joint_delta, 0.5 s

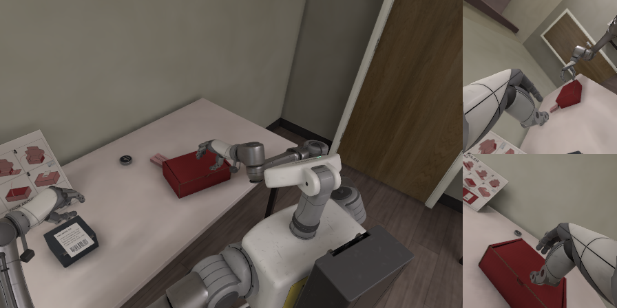R joints 63 46 -61 136 19 -80 76, 586 -7 923, 41 23 -88, 81 35 47, 50, tips 13 18 134, 25 83 136, 7 83 136, -12 84 132. L joints -3 72 44 104 138 -77 -43, 466 479 1022, 36 -56 -75, -35 66 -66, 15, tips 15 -28 134, 17 -72 136, 7 -47 81, -11 -43 71. Torso joints 535. Base. Camera -258 470 1748, 64 -45 -62, -52 -85 9

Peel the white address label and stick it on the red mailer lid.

R501501501501501499500499t500500500m500500500r500500500 L506449515385513344356501t500500500i500500500m499500500r500500500 B500500500
